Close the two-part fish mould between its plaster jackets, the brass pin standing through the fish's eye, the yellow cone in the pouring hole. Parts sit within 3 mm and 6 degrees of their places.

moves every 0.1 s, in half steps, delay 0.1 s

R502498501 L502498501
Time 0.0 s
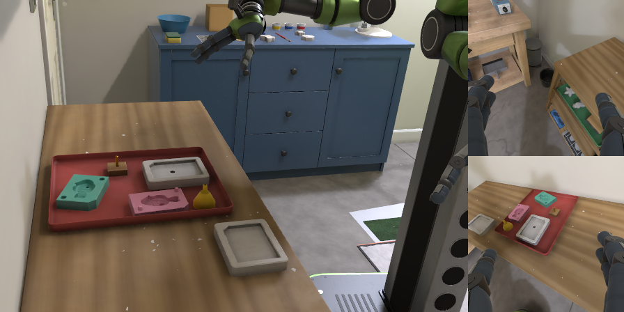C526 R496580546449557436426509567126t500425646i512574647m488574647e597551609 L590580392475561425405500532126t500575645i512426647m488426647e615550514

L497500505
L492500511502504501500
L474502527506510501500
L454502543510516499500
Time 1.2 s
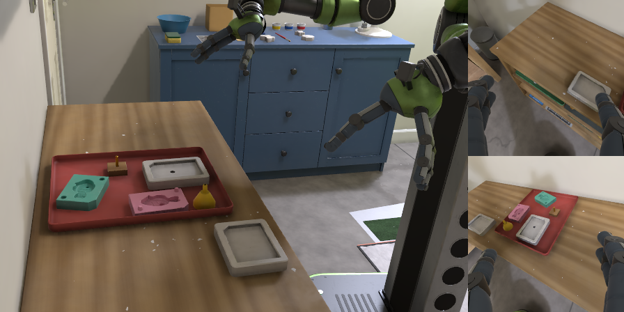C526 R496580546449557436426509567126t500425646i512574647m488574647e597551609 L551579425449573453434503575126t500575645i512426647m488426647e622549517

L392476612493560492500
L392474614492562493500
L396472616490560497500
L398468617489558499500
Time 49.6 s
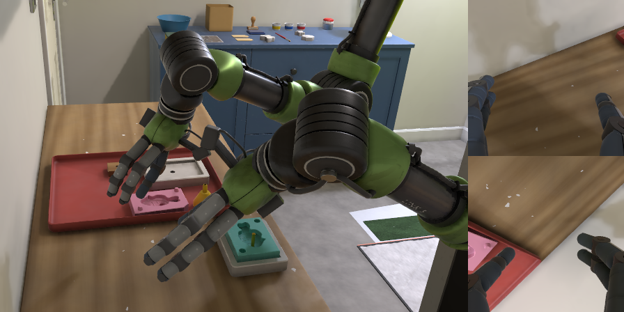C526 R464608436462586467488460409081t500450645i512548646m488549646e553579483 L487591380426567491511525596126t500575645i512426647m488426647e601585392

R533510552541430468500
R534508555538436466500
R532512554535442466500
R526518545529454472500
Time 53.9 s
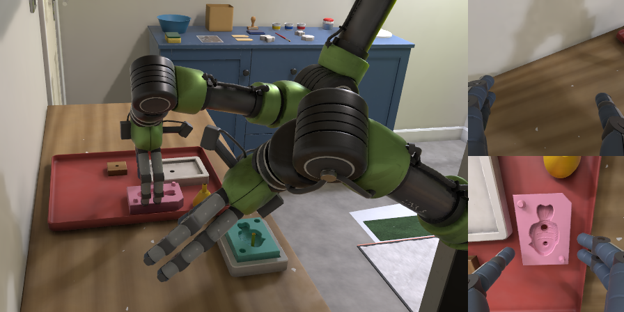C526 R464622466500600500531500405081t500450645i512548646m488549646e548577485 L487591380426567491511525596126t500575645i512426647m488426647e601585392

R500522503500506500500
R502518501
R502512501
hold
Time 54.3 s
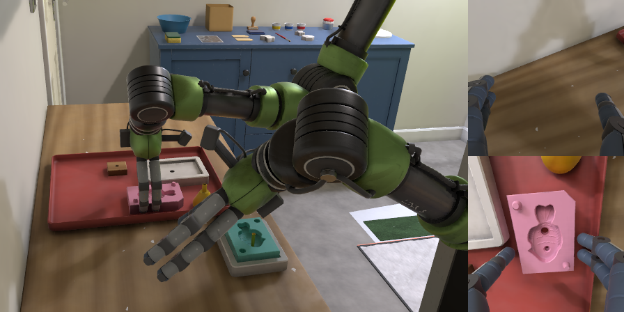C526 R464626466500600500528500404081t500450645i512548646m488549646e547577485 L487591380426567491511525596126t500575645i512426647m488426647e601585392

hold
hold
Rt500505500i500495500m500495500
hold
Rt500505500i500495500m500495500
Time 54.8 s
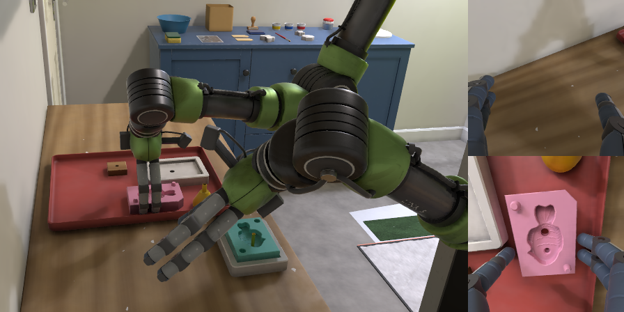C526 R464627466500600500528500404077t500452645i512546646m488547646e547577485 L487591380426567491511525596126t500575645i512426647m488426647e601585392

Rt500505500i500495500m500495500
Rt500505500i500495500m500495500
Rt500501500i500500501m500495500
Rt500503500i500498500m500498500
Rt500508500i500495500m500496500
Rt500512499i500491499m500492500
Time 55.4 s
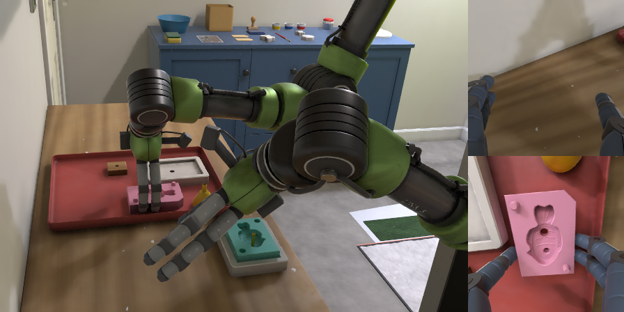C526 R464627466500600500528500404066t500458645i512542647m488542647e547577485 L487591380426567491511525596126t500575645i512426647m488426647e601585392

hold
Rt500512498i500490499m500490499
R502494501i500490499m500490499
R502490501t500511499
R502476501
R503464500
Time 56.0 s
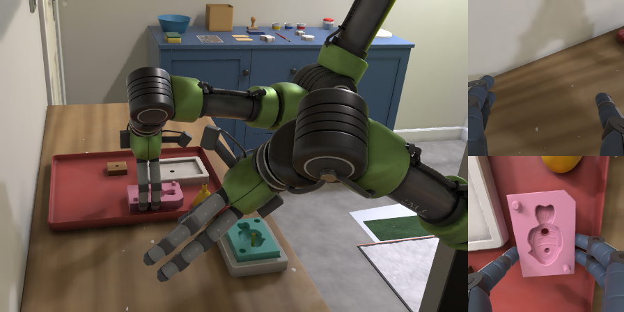C526 R464626466500600500528500404065t500459645i512542647m488541647e547577485 L487591380426567491511525596126t500575645i512426647m488426647e601585392

R503450500
R503444500
R502450501
R502462501
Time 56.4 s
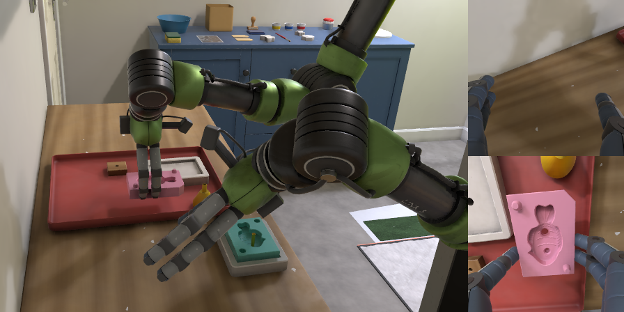C526 R464617466500600500528500404065t500459645i512541646m488541647e546576485 L487591380426567491511525596126t500575645i512426647m488426647e601585392

R502478501
hold
hold
hold
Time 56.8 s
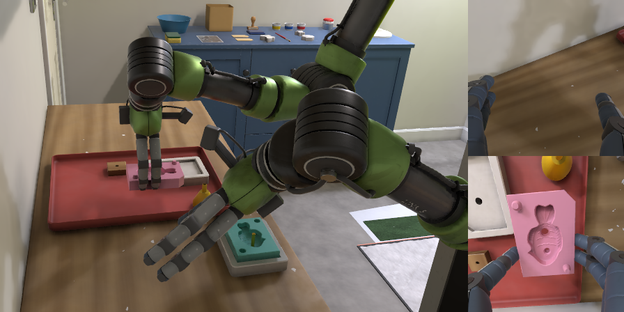C526 R464614466500600500528500404065t500459645i512541647m488541647e546576485 L487591380426567491511525596126t500575645i512426647m488426647e601585392

R502496497494498498500 L504500508502504504500t500496500i500504500m500504500
R506492492488496493500 L508502516506508509500t500495500i500505500m500505500
R510486483472490487500 L512508531509516514500t500495500i500505500m500505500
R515482474462484481500 L515512544514524521500t500495500i500504500m500504500
R516480465451480476500 L518518559520534530500t500497501m500502501
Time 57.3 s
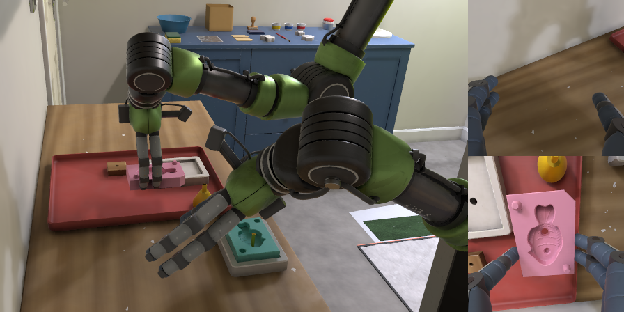C526 R465613464505599490531489406065t500459645i512541647m488541647e545576486 L488592383422563498516522596121t500570646i512432647m488432647e605585393

R518478459443478472500 L523520570524540535500t500488503i500509502m500509502
R520476457438476469500 L522522577527544540500t500497501i500502501m500502501
R521476456437474468500 L524524581528546543500t500488502i500509502m500509502
R521476456437474468500 L523526582529548544500t500505498i500497499m500497499
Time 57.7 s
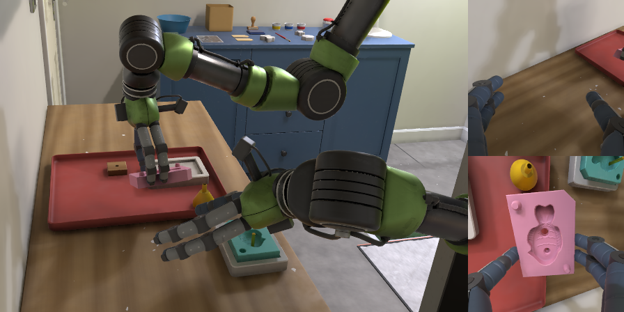C526 R469610456525588460538453420065t500459645i512541646m488541646e540574489 L491595396414543526535514593108t500562648i512437648m488437648e613585396

R522478454437476468500 L523526582528548543500t500498500i500503500m500502500
R522478454437476468500 L519524582529548542500t500507498i500495498m500496498
R520480453437476468500 L514522581526544539500
R520480453437476470500 L506516575524538535500
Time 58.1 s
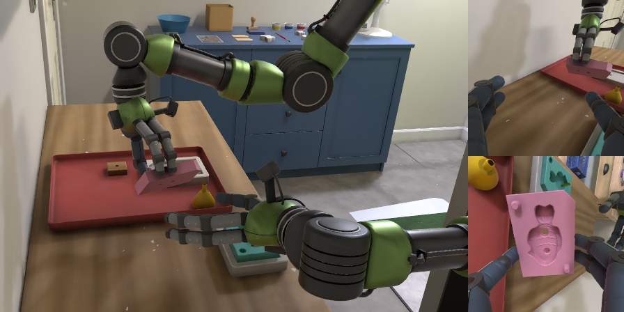C526 R473605447549560437535420451065t500459645i512541646m488541646e534571492 L494599412418514556557511581109t500563647i512437647m488437648e610585395

R522480451437476470500 L500514570518532529500m500498499
R521480456442478471500 L491508558513522520500
R518482459449482474500 L487504548508514513500
R516488469462486481500 L488500533
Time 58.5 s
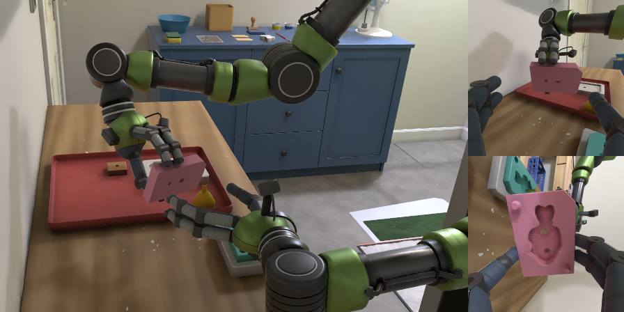C526 R476601438566524429523403488065t500459645i512541646m488541646e528567491 L494602424429494570569513571114t500566646i512435647m488435647e603585393

R513490480474490488500 L490498520500504503500
R507494490485496494500 L494498511
R505496496
hold
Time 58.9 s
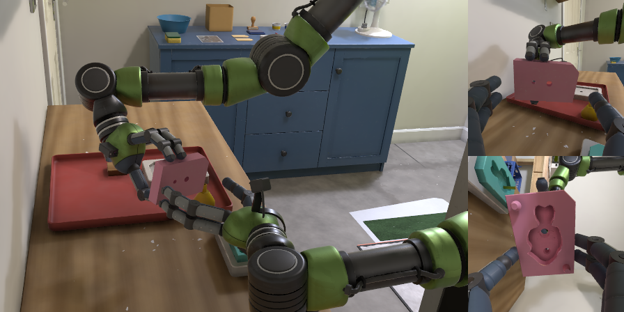C526 R478600435572508431516401505065t500459645i512541646m488541646e525565491 L492601428431492572570514570114t500566646i512435647m488434646e601585393

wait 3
R503500500
R504500498
hold
hold
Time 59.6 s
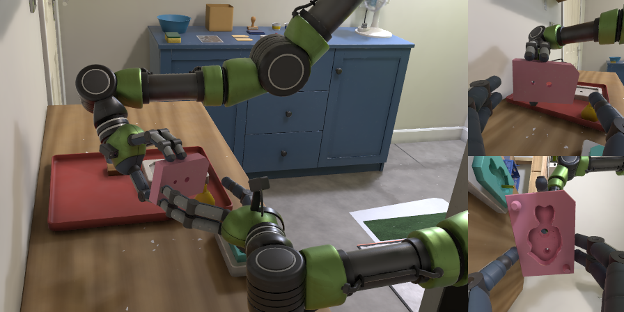C526 R478600435571508430516401505065t500459645i512541646m488541646e525565491 L492601428431493572570514570114t500566646i512435647m488434646e601585393

R503498500500498500500
hold
hold
L496500505500498500500
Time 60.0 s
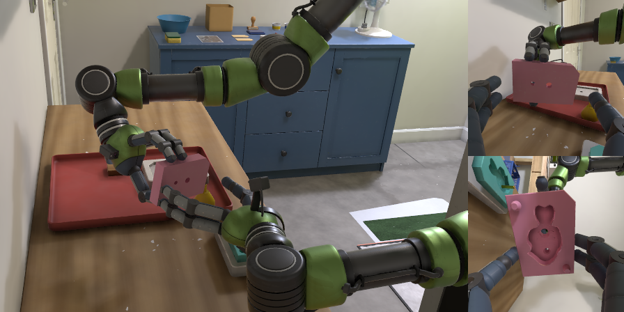C526 R478600434572508431515401505065t500459645i512541646m488541646e525565490 L492601428431493572570514570114t500566646i512435647m488434646e601585393

L492498511
L482496521500496500500
L477496528500496500500
L474496531500496500500
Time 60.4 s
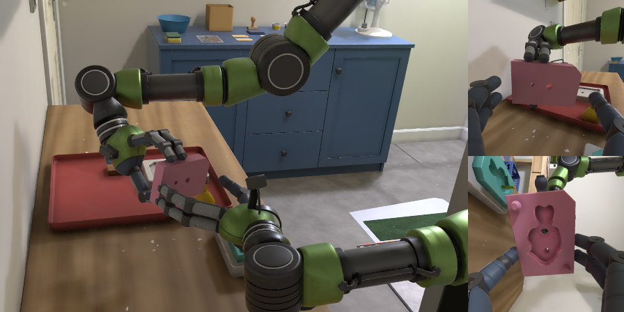C526 R478600434572508431516401505065t500459645i512541646m488541646e525565490 L489601430429493570569514571114t500566646i512435647m488434646e600585393

L478496526
L483496520
L489498512
hold
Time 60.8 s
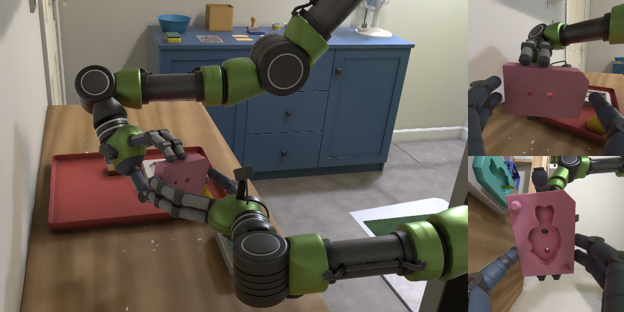C526 R478600434572508431516401505065t500459645i512541646m488541646e525565490 L485601434428493569568514572114t500566646i512435647m488434646e597585393

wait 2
Lt500497499i500504500m500505500
Li500505500
Lt500496500i500505500m500505500
Lt500495500i500505500m500505500
Lt500494500i500505500m500505500
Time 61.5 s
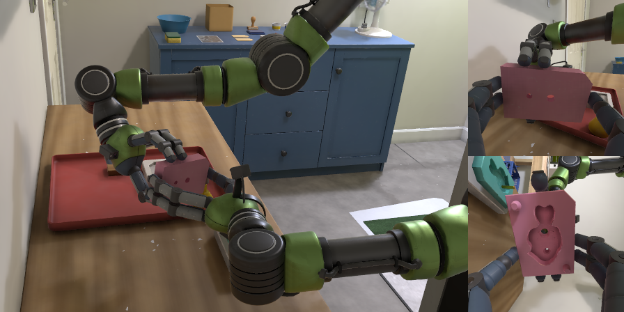C526 R478600434572508431516401505065t500459645i512541646m488541646e525565490 L485601435428493569568514572104t500562646i512440647m488440646e597585393

Li500505500m500506500
Lt500498501i500502501m500502501
Lt500494501i500505501m500506501
Lt500489501i500509501m500509501
Lt500488501i500510501m500510501
Lt500488501i500511501m500511501
Lt500488501
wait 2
Rt500506500i500496500m500495500
Rt500501500i500500501m500500501
R502498501t500499500i500502500m500502500
Rt500498500i500502500m500502500
Rt500497500i500503500m500503500
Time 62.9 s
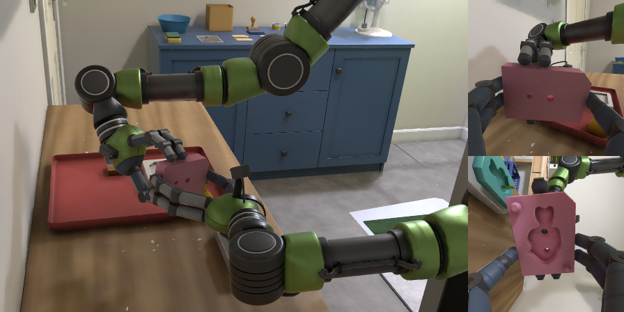C526 R478600435572508431515401505070t500456645i512543647m488543647e525565490 L485601434428493569568514572097t500557645i512443647m488443647e597585393

Rt500492500i500507500m500507500
Rt500483500i500515500m500515500
Rt500482500i500517500m500517500
hold
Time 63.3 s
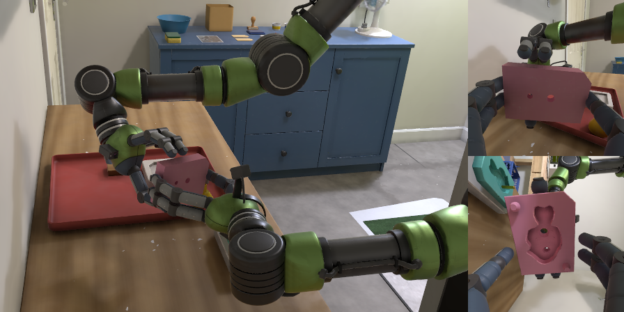C526 R478600435572508431515401505098t500442646i512556647m488556647e525565490 L485601435428493569568514572096t500557645i512444647m488444647e597585393

hold
Rt500499500
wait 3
R499498504
R493496510
R482496517502504497500 L504498501500498497500
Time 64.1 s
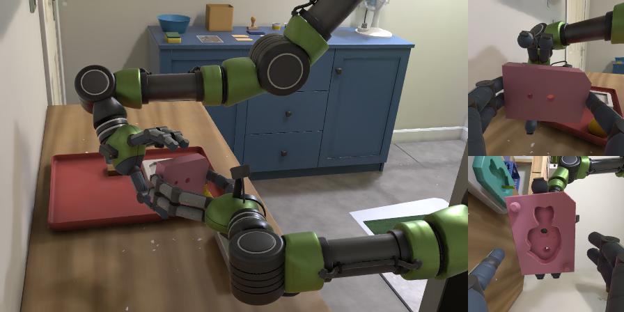C526 R478600435572508431515401505109t500436646i512562647m488562647e524564491 L485601435428493569568514572096t500557645i512444647m488444647e597585393

R470494523506512495500 L507498500498496493500
R462494521512522487500 L514500501498490483500
R457494518517534480500 L522500501494484471500
R454494511523548472500 L529500502493478460500
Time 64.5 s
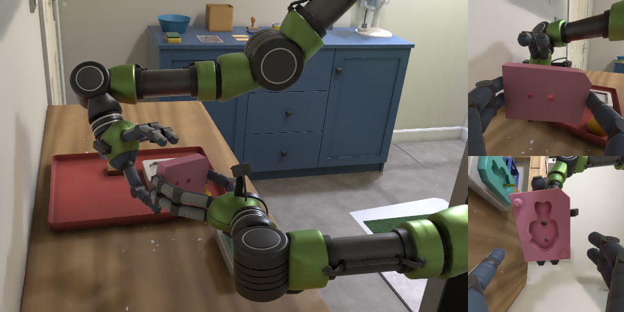C526 R472599438566507425511401499109t500436646i512562647m488562647e521562493 L486601435426498567566510574096t500557645i512444647m488444647e602585394

R452496507528560466500 L532500501494476455500
R452498507530570460500 L533500500492474454500
R450502510531572456500 L531502498492476454500
R450506517529574454500 L530502500492476454500
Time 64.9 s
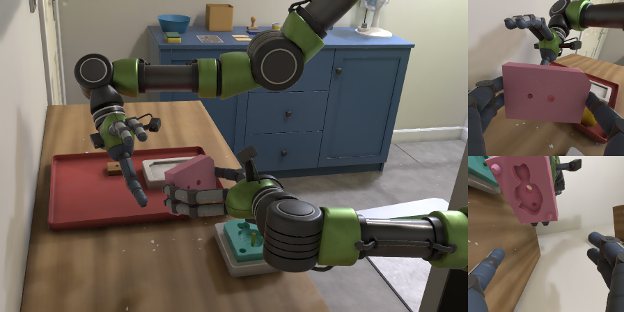C526 R463599439537511408486402483109t500436646i512562647m488562647e526566496 L491602434420523555556497583096t500557645i512444647m488444647e613585395

R451508526528574453500 L529502502492476454500
R455510534526574452500 L529502502492474454500
R457512540525574454500 L530500500492474454500
R463514550523574452500 L530502500493474452500
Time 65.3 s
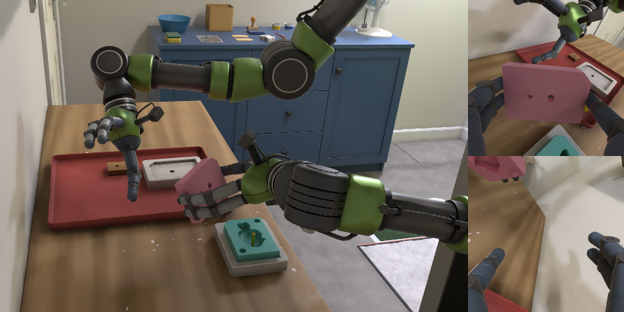C526 R453601444498522403451415482109t500436646i512562647m488562647e532571499 L495604434422548541540488591096t500557645i512444647m488444647e618585394

R469514554522576451500 L528502499493476452500
R476514562519576452500 L527502500493476452500
R484516565517576450500 L527502500492476454500
R494518571516574449500 L527502500492476454500
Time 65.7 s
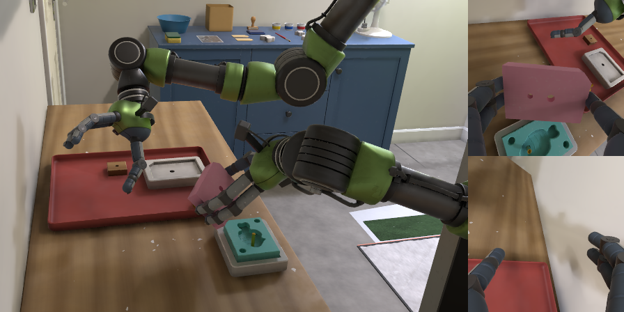C526 R446604454465540416424435501109t500436646i512562647m488562647e540575502 L500605434435571527522483596096t500557645i512444647m488444647e617585393

R504516575516574449500 L527504500490474453500
R512514577513574450500 L527504500492474451500
R521514578513576450500 L527504500492474451500
R532512577510576450500 L527504500493476452500
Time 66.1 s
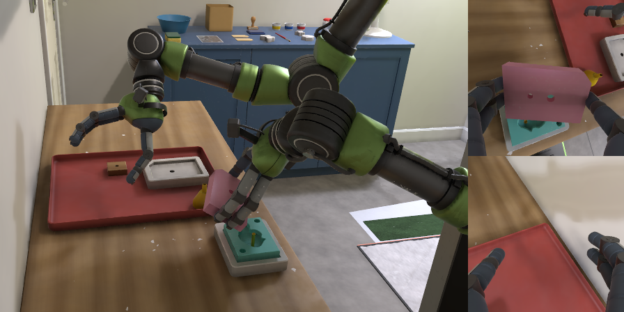C526 R446607468447561441415459534109t500436646i512562647m488562647e547578503 L505606434455588514502485599096t500557645i512444647m488444647e611585394

R544510575508576449500 L526504499492476454500
R555508574506576449500 L526506499491476456500
R563504570504576448500 L523508500492478457500
R570504563503572450500 L521514498493480462500
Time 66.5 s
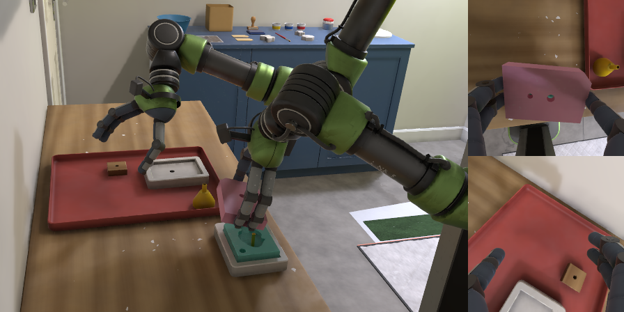C526 R453610482448580469430481569109t500436646i512562647m488562647e555581504 L510608434479598505484492598096t500557645i512444647m488444647e602585396

R572504557502570451500 L517518500496484469500
R568510546500560457500 L513520500497488478500
R555518534500548467500 L510520500498492486500
R537524520500532477500 L506518499
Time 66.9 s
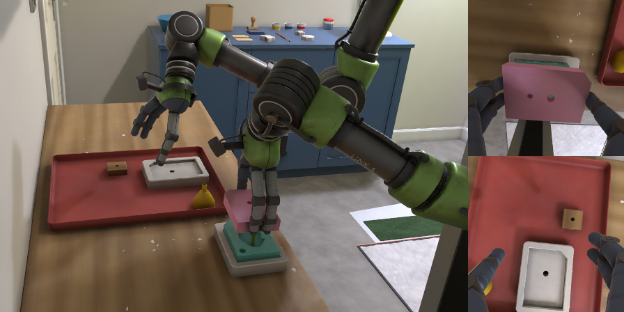C526 R466612492465593488460497592109t500436646i512562647m488562647e562583504 L513611434497600501474498596096t500557645i512444647m488444647e598585397

R520524510 L504514498500498497500
R510518503 L501510498
R504510501 L501504498
R503502500500500500500
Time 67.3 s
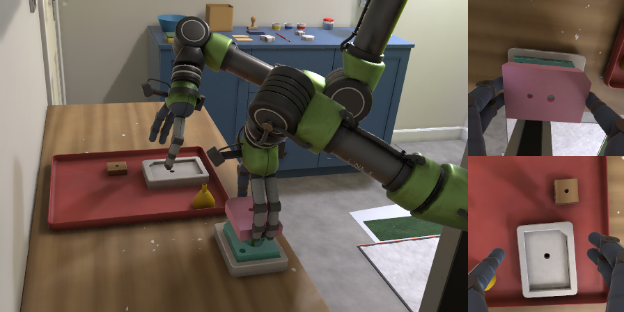C526 R469616494470595491470500595109t500436646i512562647m488562647e564583504 L514614433500600500472499596096t500557645i512444647m488444647e599585397

hold
hold
R501498498
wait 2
R500498497
hold
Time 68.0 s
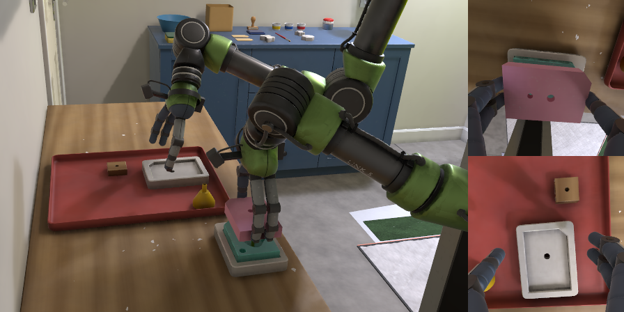C526 R469616494471595491470500595109t500436646i512562647m488562647e563583504 L513614433500600501472499596096t500557645i512444647m488444647e599585397

hold
hold
R503506500 L503502500
R503516500 L503506500
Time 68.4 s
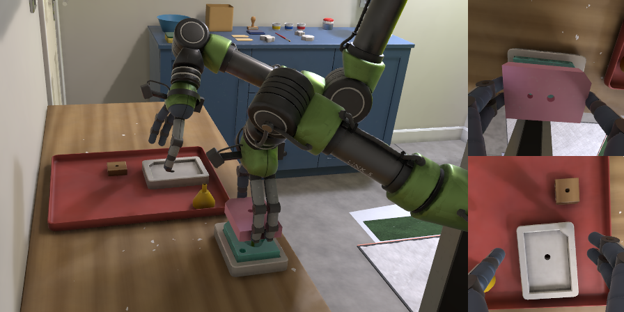C526 R469616494471595491470500595109t500436646i512562647m488562647e563583504 L513614433500600501472499596096t500557645i512444647m488444647e599585397

R506530499 L501512498
R506540499 L502516497
R504542498 L502518497
R503538500 L503516500
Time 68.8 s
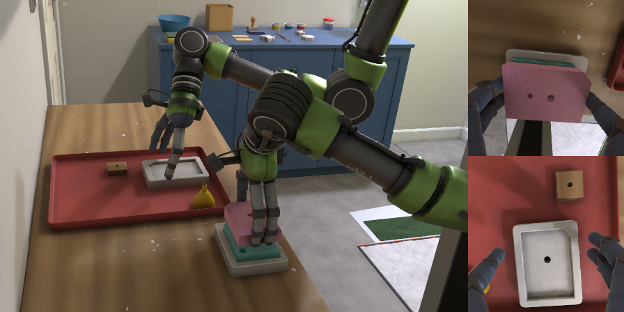C526 R469623494471595491470500595109t500436646i512562647m488562647e565584504 L514617433500600500472499596096t500557645i512444647m488444647e600585397

R503526500 L503514500
R503518500 L503514500
L503512500
L501508498
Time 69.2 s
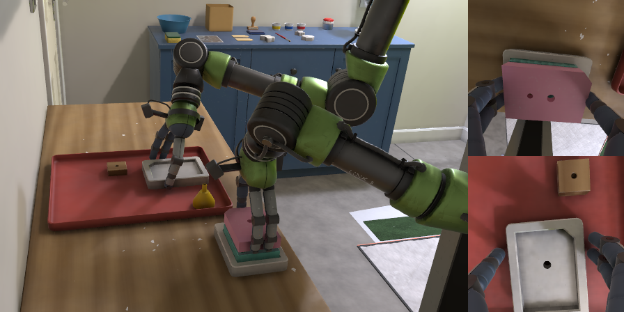C526 R469627494471595491470500595109t500436646i512562647m488562647e565584504 L514620433500600500472499596097t500557645i512443647m488443647e600585396

hold
hold
hold
Rt500505500i500496500m500496500 Lt500494501i500505501m500505501
Lt500499500i500501500m500501500
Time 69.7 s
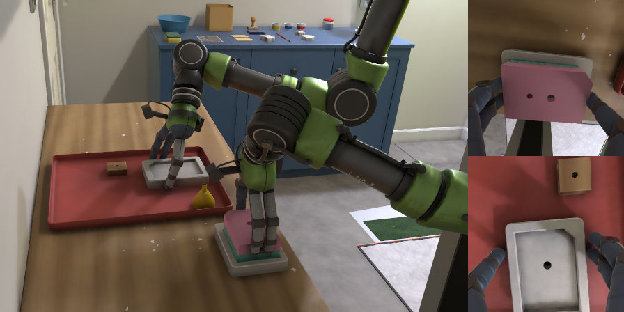C526 R469627494471595491470500595107t500437646i512562647m488561647e565584504 L513620433500600500472499596099t500558645i512442647m488442647e600585396

Rt500505500 Lt500501500i500499500m500499500
Rt500505500i500496500m500496500 Lt500502500i500498500m500498500
Rt500505500i500496500 Lt500503500i500497500m500497500
Rt500505500i500496500m500496500 Lt500506500i500494500m500494500
Rt500499500i500501500m500496500 Li500496500m500496500
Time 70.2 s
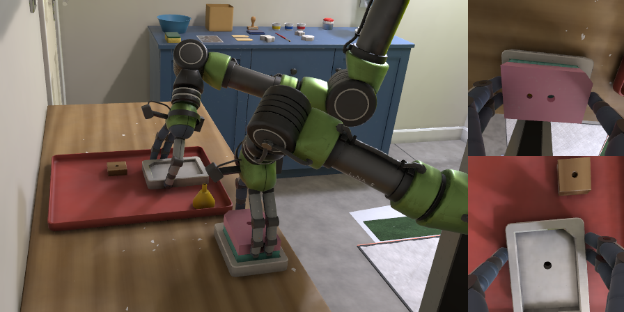C526 R469627494471595491470500595096t500444645i512557647m488557647e565584504 L513620433500600500472499596108t500563645i512438647m488438647e600585396

Rt500508501i500495501m500495501 Lt500503500
Rt500518501i500487501m500488501
Rt500526499i500481501m500483501
Ri500482500m500482500 L503494500
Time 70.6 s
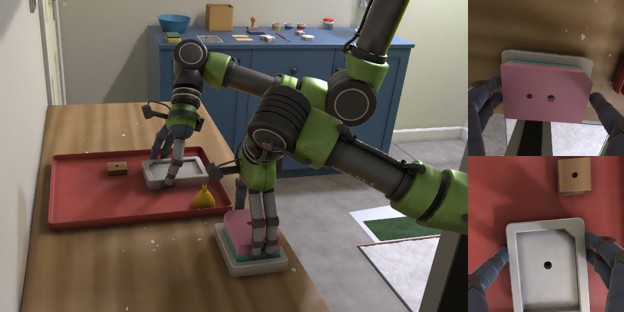C526 R469627494471595491470500595093t500446646i512556647m488556647e565584504 L513620433500600501472499596113t500566645i512436647m488436647e600585396

R503494500i500480500m500481500 L503486500
R503484500m500480500 L503472500
R503470500 L503456500
R502456501 L503450500
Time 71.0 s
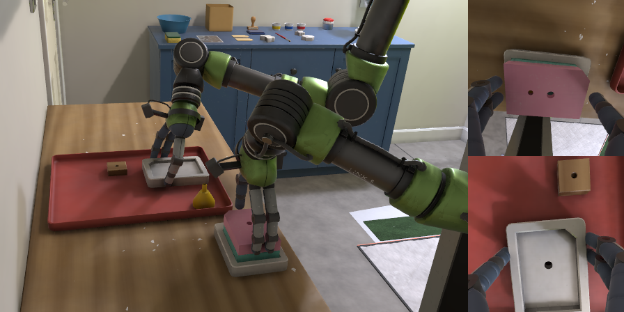C526 R469625494471595491470500595092t500447646i512556647m488556647e565584504 L514616433500600501472499596113t500566645i512436647m488436647e599585397

R501444498 L503454500
R501444498 L503468500
R501452498
R503468500
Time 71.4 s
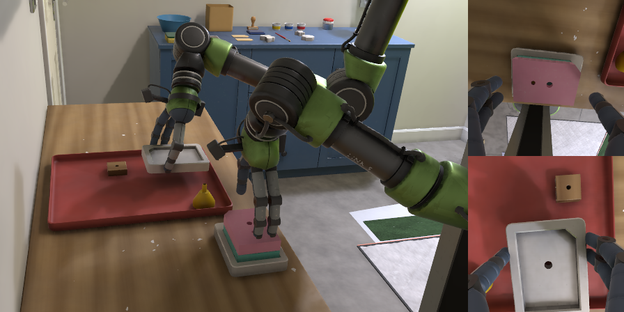C526 R469616494470595491470500595092t500447646i512556647m488556647e564583504 L514610433499600500472499596113t500566645i512436647m488436647e598585397

hold
R503492500 L501498498
hold
hold
hold
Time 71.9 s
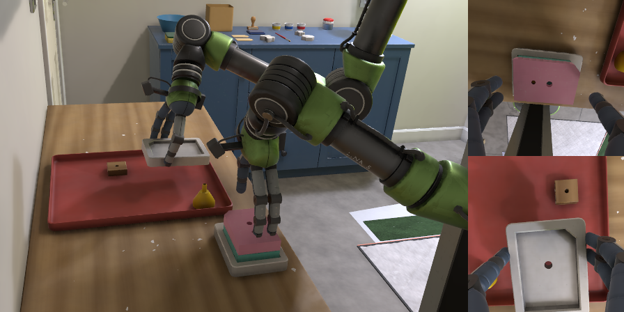C526 R469614494470595491470500595092t500447646i512556647m488556647e563583504 L513610433500600501472499596113t500566645i512436647m488436647e597585397

R504496491499502494500 L503496500498504509500t500498501m500501500
R508494479497502488500 L506492499497508518500t500494502i500503501m500504501
R514490461494504478500 L508486499493516532500t500498500i500500499m500501500
R519486444491506468500 L510482497489524544500t500496501i500503501m500503501
R524484425488510456500 L510478497487532558500t500501500i500500499m500499500
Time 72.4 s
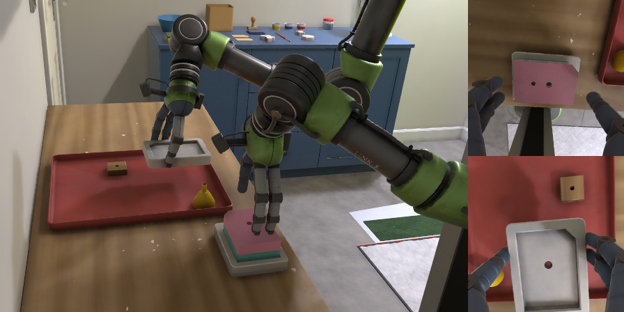C526 R471614490479597489472505596092t500447646i512556647m488556647e560583504 L514608433487599498478499598108t500562646i512437647m488438647e604585396

R528482413487512448500 L511476496482536567500t500501500
R531482406484512441500 L511474496483538572500
R530482403484512441500 L511474496482538574500i500499500
R532482401483512440500 L511474496482540574500
